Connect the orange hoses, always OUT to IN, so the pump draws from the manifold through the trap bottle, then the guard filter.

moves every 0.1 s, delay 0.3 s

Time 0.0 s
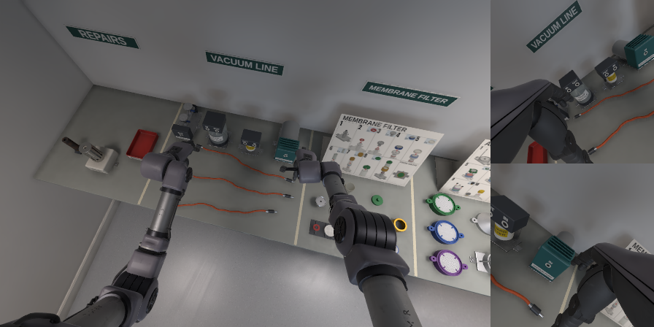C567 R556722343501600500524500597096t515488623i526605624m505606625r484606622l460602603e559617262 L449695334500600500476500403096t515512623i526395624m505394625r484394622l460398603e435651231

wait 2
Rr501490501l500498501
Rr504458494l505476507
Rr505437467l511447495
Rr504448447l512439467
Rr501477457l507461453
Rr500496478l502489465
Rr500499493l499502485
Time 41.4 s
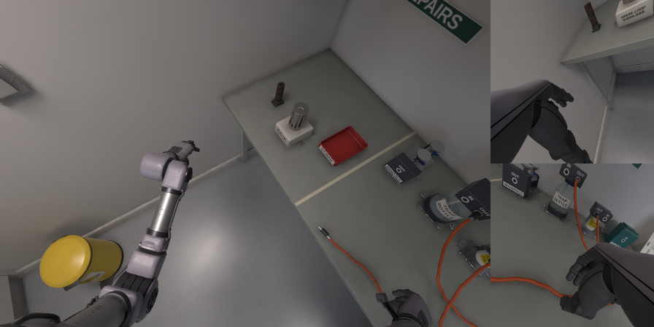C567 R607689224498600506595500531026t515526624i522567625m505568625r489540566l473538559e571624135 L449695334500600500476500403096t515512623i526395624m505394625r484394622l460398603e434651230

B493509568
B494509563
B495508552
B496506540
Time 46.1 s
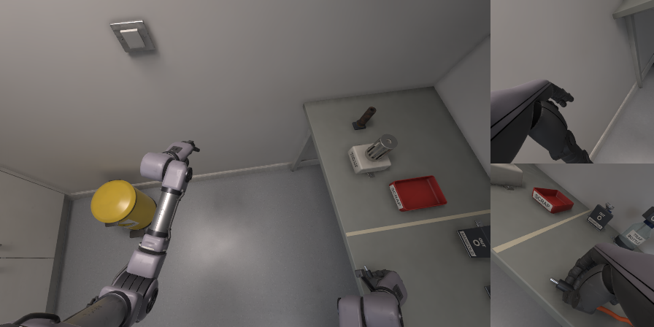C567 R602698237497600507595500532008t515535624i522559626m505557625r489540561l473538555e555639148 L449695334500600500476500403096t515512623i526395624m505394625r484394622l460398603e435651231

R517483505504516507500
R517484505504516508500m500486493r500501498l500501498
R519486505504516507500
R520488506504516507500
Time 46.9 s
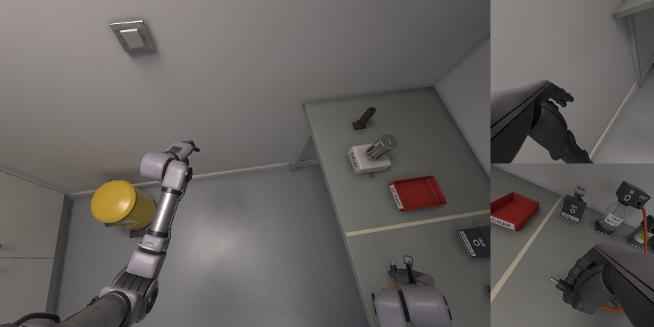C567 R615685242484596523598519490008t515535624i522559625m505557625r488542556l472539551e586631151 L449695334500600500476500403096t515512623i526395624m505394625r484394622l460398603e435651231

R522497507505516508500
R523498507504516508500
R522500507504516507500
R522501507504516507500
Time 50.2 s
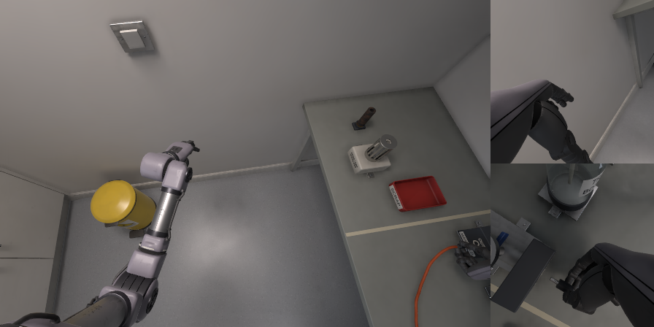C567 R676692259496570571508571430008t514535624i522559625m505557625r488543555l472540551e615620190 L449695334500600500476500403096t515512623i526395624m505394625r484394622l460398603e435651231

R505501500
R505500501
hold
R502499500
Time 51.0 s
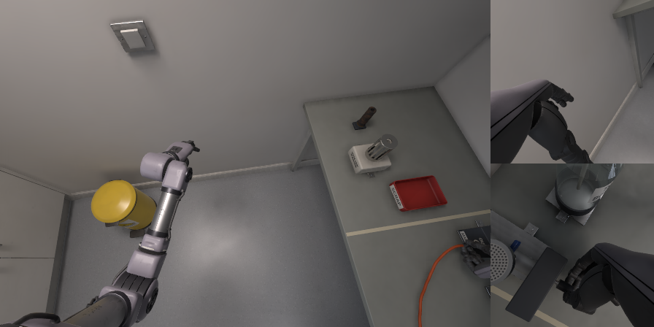C567 R680692260496570571508571430008t514535624i521559625m505557625r488543555l472540551e615620195 L448695334500600500476500403096t515512623i526395624m505394625r484394622l460398603e435651231

R512494504508500499500
R513494504514500500500
R514493503517500500500
R515492504515500499500
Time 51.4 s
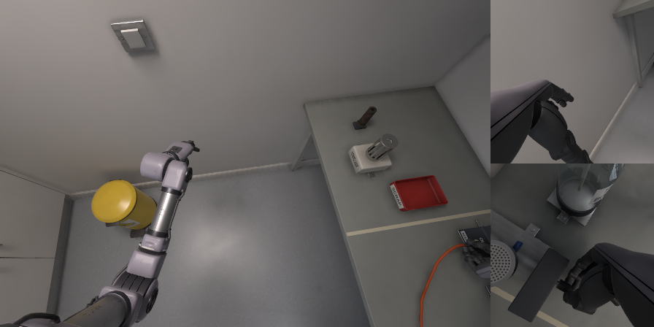C567 R681691261497569572508572431008t514535624i522559626m505557625r488543555l472540551e615620195 L448695334500600500476500403096t515512623i526395624m505394625r484394622l460398603e435651231

R516489506503500497500
R516486508491500495500
R514486509485501495500
R513487508483501494500
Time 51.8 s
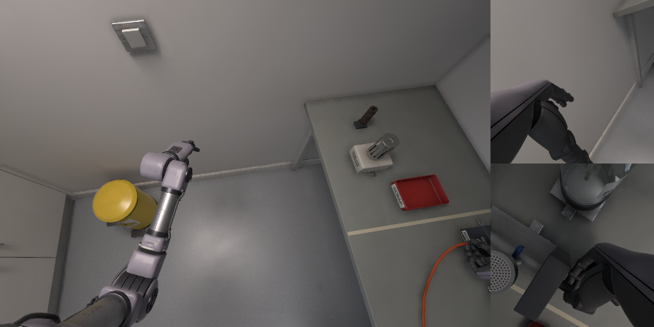C567 R683691261495554584506584446008t514535624i522560626m505558625r488543555l472540551e617617192 L448695334500600500476500403096t515512623i526395624m505394625r484394622l460398603e436651231

R513487509483501494500
R513486509486501495500
R513488507498500496500
R512492503510500498500
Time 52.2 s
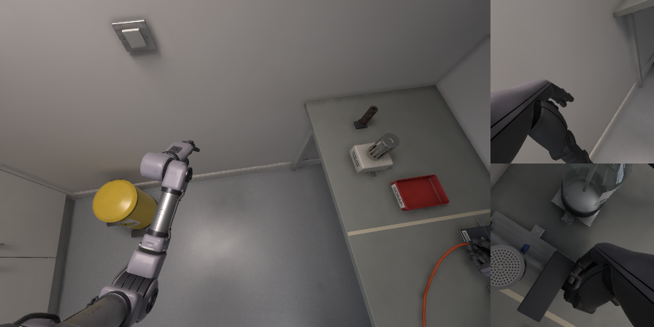C567 R683691262497573569509569428008t514537623i522562626m505559626r488543555l472540551e615620204 L448695334500600500476500403096t515512623i526395624m505394625r484394622l460398603e436651231

R510496499511500500500
R506500497507500501500
R502501498
R500501498
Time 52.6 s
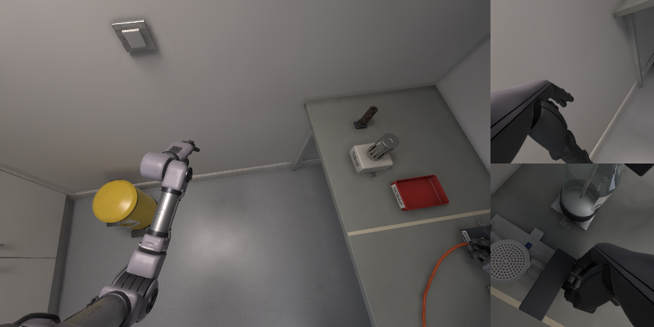C567 R683691262498573568509568427008t514539623i522562626m505561626r488543555l472540551e615620203 L448695334500600500476500403096t515512623i526395624m505394625r484394622l460398603e436651231

R500501498500500500500
R500501499
hold
hold
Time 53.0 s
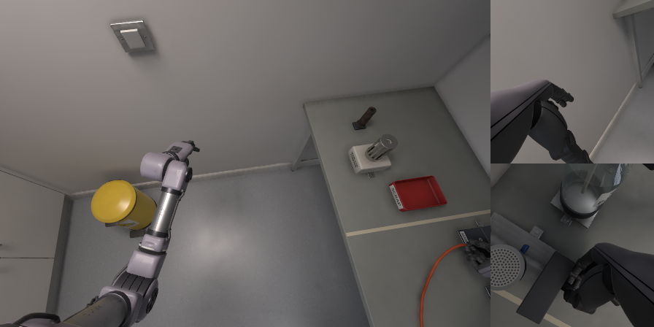C567 R683691261497570571508571430008t514536623i522560626m505558626r488543555l472540551e615620199 L449695334500600500476500403096t515512623i526395624m505394625r484394622l460398603e435651231

hold
Lr501508501l500501501
Lr503538496l504520506
Lr505563470l511551497
Lr504554450l512562470
Lr502528454l508541452
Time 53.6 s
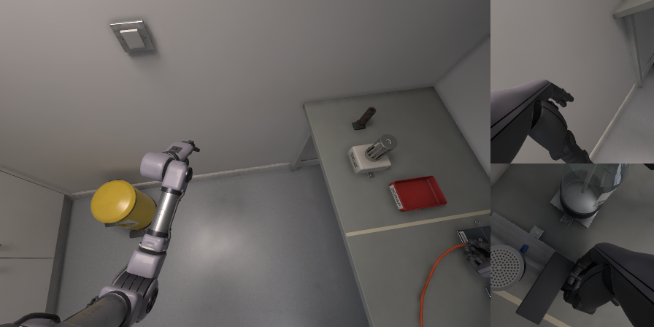C567 R683691261497570571508571430008t514536623i522560626m505558626r488543555l472540551e615620199 L449695334500600500476500403096t515512623i526395624m505394625r484399622l461399604e435651231

Lr500505473l502515463
Ll500501484
Lr500499495l500500495
Rt504524490i499485494m500488493r500500501l500500501 L494499495500498500500t500497501i500503501m500503500l500499496
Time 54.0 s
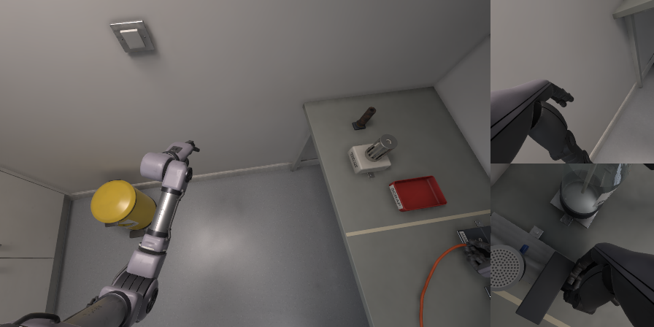C567 R683691261497570571508571430008t514536623i522560626m505558626r488543555l472540551e615620199 L449695334500600500476500403096t515512623i526395624m505394625r489461573l473464570e435651231

R500500500t502507497i500498498m500500497r500499505l500499504 L485498487500496499500t500493501i499507501m500507500
Rt501488501i501512500m500514500r500498508l501497506 L474497478500494498500t500490501i499510501m500510500
Rt501481501i502516500m500518500r500499507l500499505 L465496472500492498500t500489501i499510500m500511500
R500499499t501479501i502516500m500517501r500499506l500499505 L460495468499492499500t500490500i499509500m500511500
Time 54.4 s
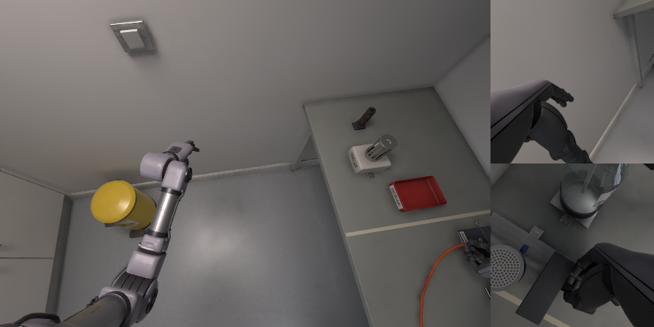C567 R683691261497570571508571430008t514536623i522560626m505558626r488543556l472540551e615620199 L447694333500600500478500402096t515511623i526396625m505395625r489460566l473463560e432652228

R500497499t500488500i501508500m500508500 L458495467499492499500t500490500i499510500m500511500
R500495495t500496500m500502500 L460495469500493498500t500489500i499510500m500511500
R501490491 L460495468500493498500t500489500i499510500m500511500
R496485490499499498500t500501500 L460495467500492498500t500489500i499510500m500511500
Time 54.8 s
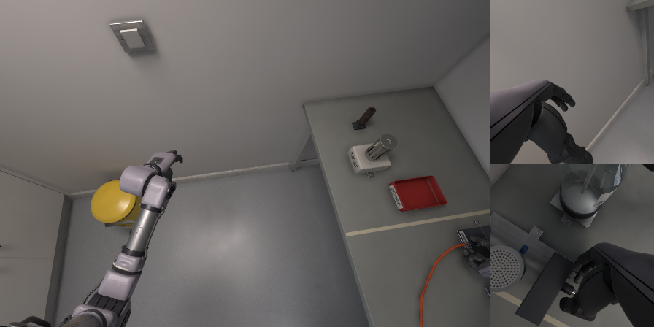C567 R683691261497571571508571430044t515518624i523576625m505576625r489541565l473538558e615620198 L432692321502600500489500401074t515498625i524409626m505409625r489460566l473463559e413648215

R487477495496496493500 L459495467500492499500t500490500i499511500m500511500
R473475501494492490500 L463495471500492499500t500491500i499511500m500511500
R460480505494489491500 L472496478500493498500t500491500i499506500m500505500
R453483507494487492500 L483498486500495498500t500497500i500505500m500505500
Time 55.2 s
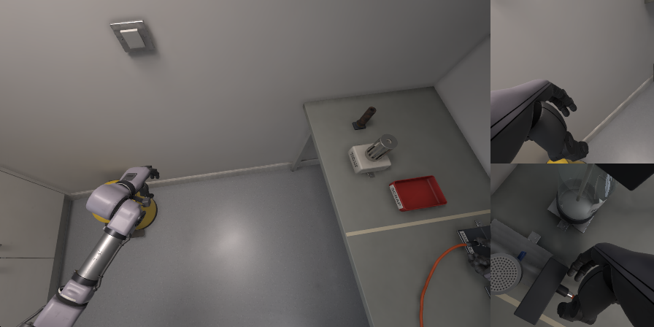C567 R682685257498572570511569429046t515516624i523577626m505577625r489540566l473538559e617616187 L414690306505600501501501400047t515485625i523422626m505423625r489460566l473463559e385631202

R450488507495487492500 L493499494t500496500
R450488507497488492500 Lt500496499i500504499m500503499
R450487506498488492500 Lt501484496i499509498m500508498r500500497l500500498
R451483506500488490500 Lt500499500i500500499m500499500r500501500l500500501
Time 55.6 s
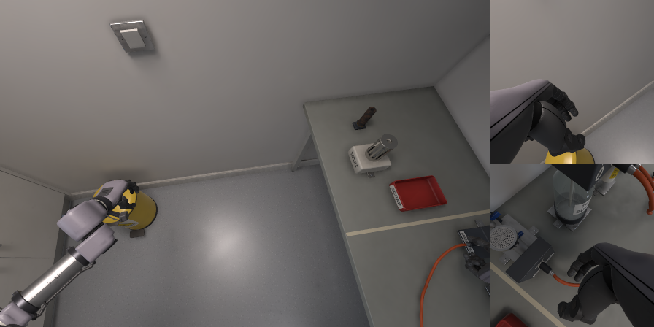C567 R664677259498578562532559426045t515517624i523577626m505577625r489540566l473538559e617613175 L404689298507600501509500400030t515476625i522431626m505431625r489460566l473463559e372616201

R453479507502488488500 Li500497501m500498501r500500501l500500501
R458473508504490486500 Ll500500501
R466468508506493485500
R476469507506496486500
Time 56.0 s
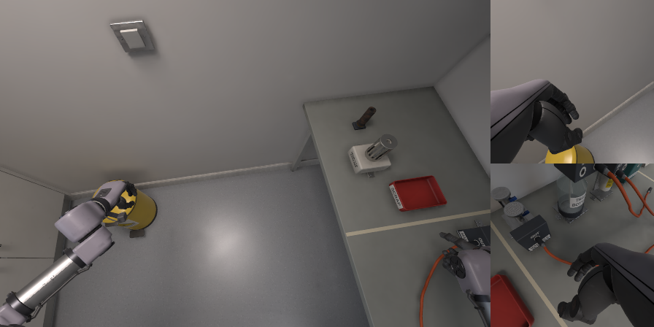C567 R642671261499580560553551432045t515517624i523577626m505577625r489540566l473538559e611619168 L404689298507600501509500400018t516468623i522436624m505435625r489460565l473463559e372616201

R485475505506499488500
R492483504504500492500
hold
R500499501501500499500
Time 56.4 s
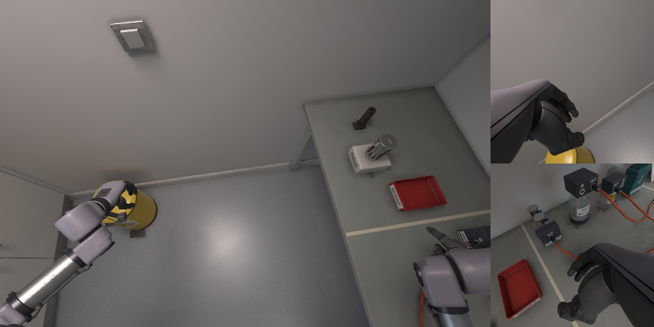C567 R629657264510574567569543442045t515517624i523577626m505577625r489540566l473538559e598632168 L404689298507600501509500400026t515473624i522432626m505433625r489460567l473463560e372616201

hold
hold
B500499498
R501500500 B500498494
